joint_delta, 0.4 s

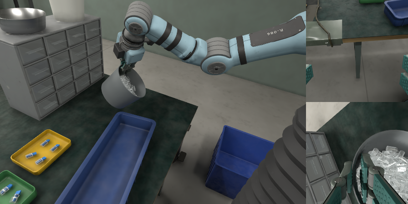R joints 45 33 69 -5 -105 -41, 457 -554 965, 3 -51 -86, -28 82 -50, 10. L joints 28 28 84 67 -78 131, 532 236 943, 51 -60 -61, -76 -64 0, 120. Torso joints 364. Camera 599 45 1291, -33 -73 -60, -94 34 10

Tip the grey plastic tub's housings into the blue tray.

R567449399462542702490 L499501500502500499500
